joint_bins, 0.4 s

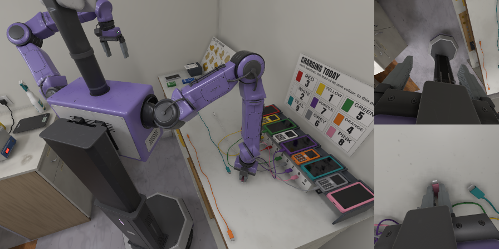R joints 135 45 -50 121 96 -15 36, 161 -527 15, 0 0 -100, 12 99 0, 11. L joints 156 43 60 107 97 120 -167, 387 172 488, 0 0 -100, 0 -100 0, 94. Torso joints 834. Base. Camera -364 -493 828, 68 30 -67, 33 -94 -9

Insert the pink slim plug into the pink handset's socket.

136 122 112 137 128 118 126 1 128 129 128 129 128 128 128 255 128 128 128 128
